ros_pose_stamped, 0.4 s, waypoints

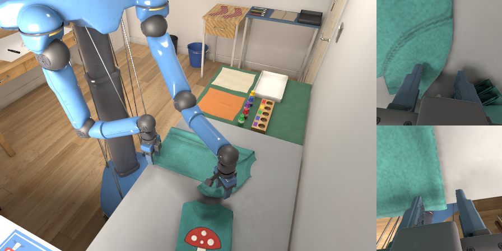R 342 -1 42, 4 3 -100, 47 -88 -1, 49. L 674 133 47, 2 0 -100, 98 -20 2, 50. Base. Camera 1033 -341 958, -57 45 -68, 62 79 1
right_pose: {position: {x: 0.3416, y: -0.0011, z: 0.0423}, orientation: {x: -0.970, y: -0.241, z: -0.022, w: 0.011}}
right_gripper: {position: 0.0494}
left_pose: {position: {x: 0.6744, y: 0.1328, z: 0.0472}, orientation: {x: 0.774, y: 0.633, z: 0.007, w: 0.007}}
left_gripper: {position: 0.0502}
base: {forward: 0.0000, left: 0.0000, turn_left: 0.000}

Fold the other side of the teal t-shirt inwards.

right_pose: {position: {x: 0.3414, y: -0.0007, z: 0.0156}, orientation: {x: -0.971, y: -0.241, z: -0.001, w: 0.001}}
left_pose: {position: {x: 0.6739, y: 0.1322, z: 0.0161}, orientation: {x: 0.786, y: 0.618, z: 0.000, w: 0.001}}
